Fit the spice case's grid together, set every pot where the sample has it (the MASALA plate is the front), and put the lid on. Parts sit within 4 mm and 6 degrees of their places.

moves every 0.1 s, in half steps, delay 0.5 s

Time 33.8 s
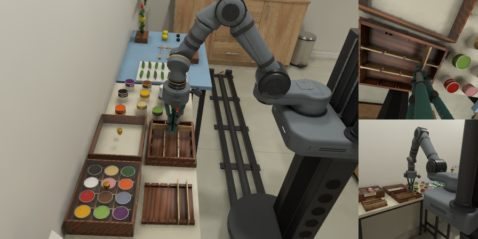C538 R506688485498600501413498549009e543566480

R498510500
R498510500500500498500
R498508500500500498500
R500506500
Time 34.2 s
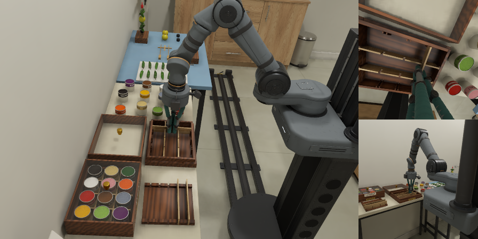C538 R506691484498600501413498549008e541567480

hold
R500502500
hold
hold
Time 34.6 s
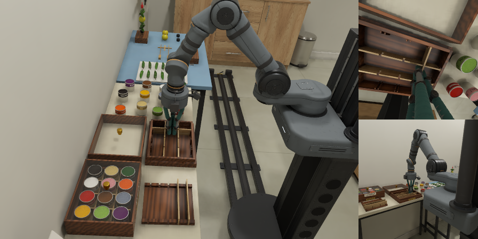C538 R506693484500600501413500549008e539569480

R500500500500500500510
R500500500500500500509
hold
hold
hold
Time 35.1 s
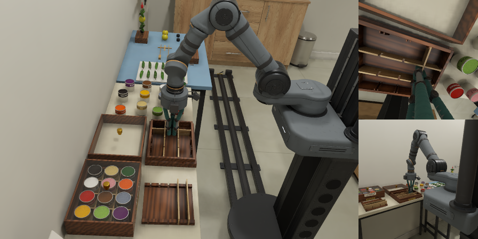C538 R506694484500600501413500549008e538570480

hold
R500474500
R500450496500504500503
R504442480500518500500
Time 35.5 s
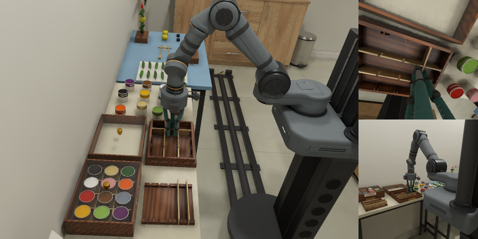C538 R506693484500600501413500549018e538570480

R506450458500532500500
R506466438500538500500
R506480428500540498500
R506490424500540498500
R506496424500538500500
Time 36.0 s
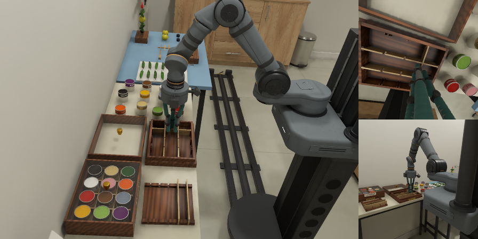C538 R506686484500600501414500552020e542567480

R506500424500538502500
R506500424498538502500
R506500424498538500500
R508500424498540500500
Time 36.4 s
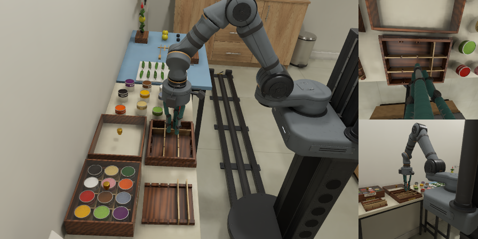C538 R507680470501600501433500574021e548563471

R508500422500540500500
R508500422500538500500
R506500424498538502500
R506500424498538502500
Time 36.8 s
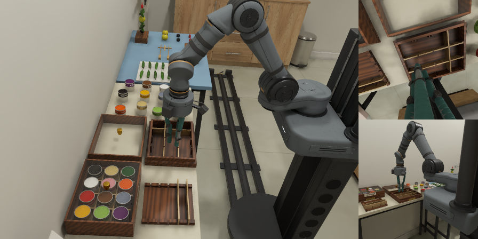C538 R508679453500600501457500590021e549563460

R506500424498538500500
R506500422500538500500
R506500422500540502500
R508502424498540502500
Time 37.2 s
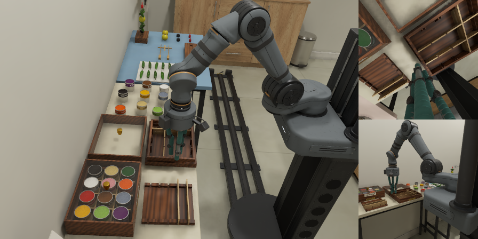C538 R510679436501600501485499599021e551564448

R506504424498538502500
R506508428498536500500
R504514444498530500500
R502520464498522502500
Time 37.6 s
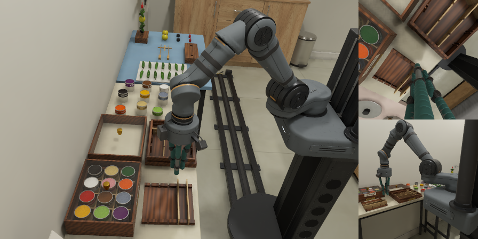C538 R511679419501600501514499599021e553567438

R500514482
R500504494500502500500
R500498500500500500500
hold
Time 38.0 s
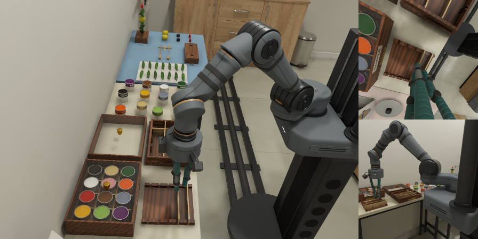C538 R512681403500600500541500591021e554571427

hold
hold
R496516500
R494532500500498500500
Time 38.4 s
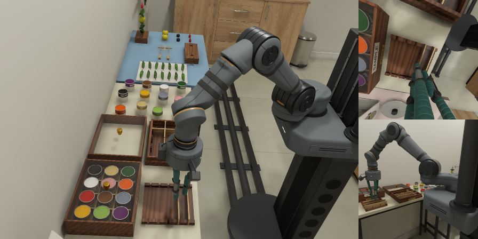C538 R512683400500600500548500588021e554573424

R494540500
R498538502
R500530502
R500522500
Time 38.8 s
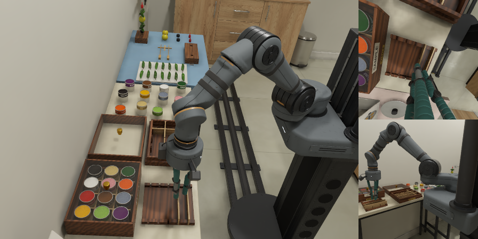C538 R512683400500600500548500588021e554573424

R500512498
hold
R500500500
hold
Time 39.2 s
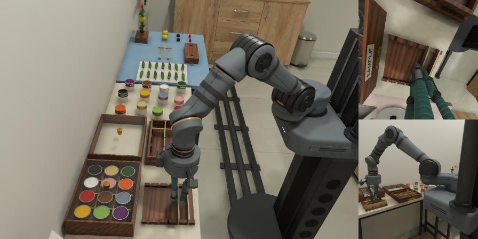C538 R512692400500600500547500588021e551577422

R500500500500500500479
hold
hold
hold
hold
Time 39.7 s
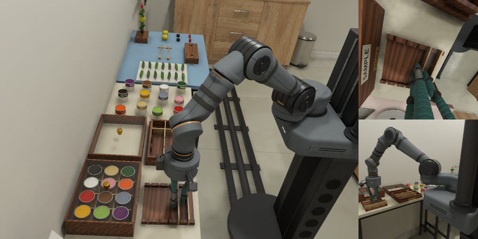C538 R512694400500600500547500588021e550579422

hold
hold
hold
hold
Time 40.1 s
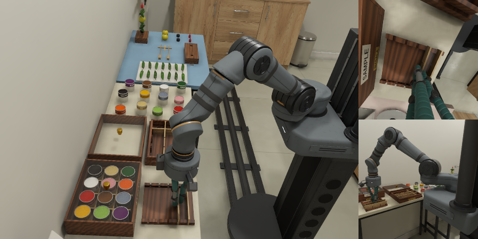C538 R512694400500600500547500588010e550579422

hold
R500478502500496500500
R500458504500492500500
R500448516500480500500
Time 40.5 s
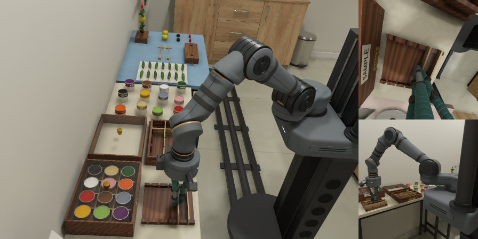C538 R512694400500600500547500588009e550579422

R498450532500468500500
R496462548502464500500
R496476556502462500500
R494486562502462500500
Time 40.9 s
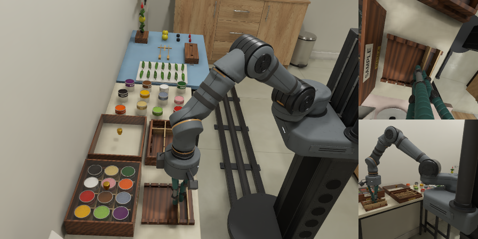C538 R511691400499600500545500589009e550578422

R494492564502462500500
R494496564502464498500
R494500564502464500500
R496500564502462500500
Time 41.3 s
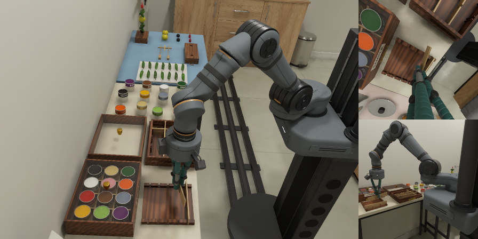C538 R511681408499600500523500597009e554571428

R496500564502462500500e498490534
R494500564502464500500
R494500564502464500500
R494500564502462500500
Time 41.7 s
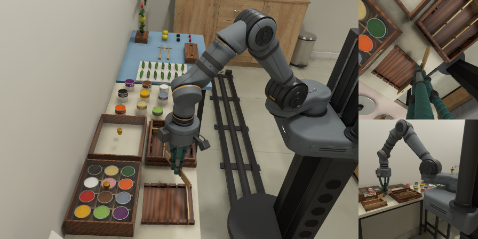C538 R510679422499600500495500600009e553567438

R494500564502462500500
R496500564504462500500
R494500564504462500500
R494502564502464500500
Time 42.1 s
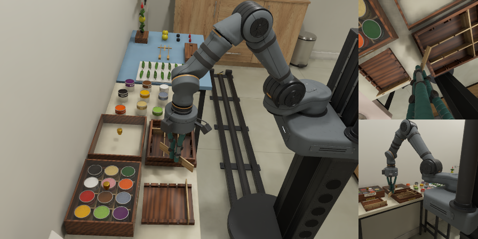C538 R509679436498600501467499594009e552564446

R494502564502464500500
R496504564502462500500
R496508562502464500500
R496514552502470500500
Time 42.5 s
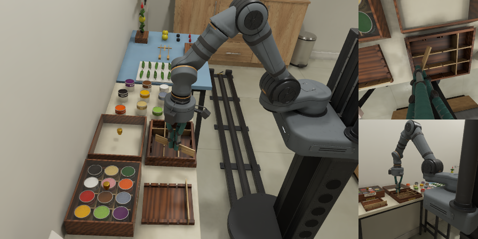C538 R508679450497600501441497581009e551563455

R496518536502476500500
R498514516502486500500
R500508504
R500504500
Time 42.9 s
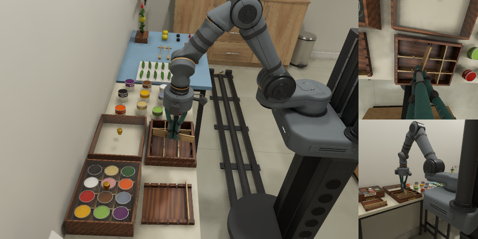C538 R507680464497600501421496561009e549562465

R500504500
hold
hold
hold
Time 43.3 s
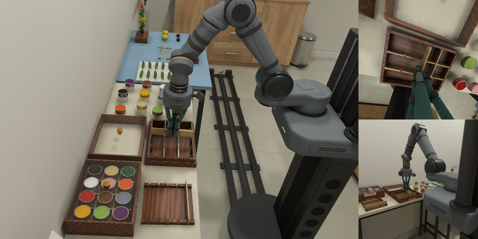C538 R506683471497600502413496549009e547563470

hold
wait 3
R500500500498500500500
R498502502498500498500
hold
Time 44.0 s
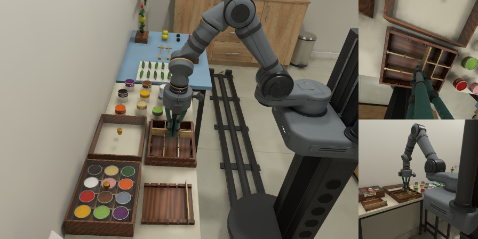C538 R506684471496600502413496549009e546563470

R496502500498500500500
R498504500
R500508500
R500510500
R500508500
R502504500498500500500
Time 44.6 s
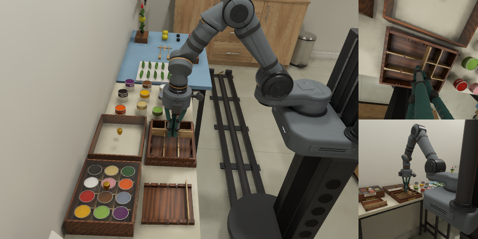C538 R506684471497600501413497549009e546564471

R502504500
R500508500
R500510500
R498506498
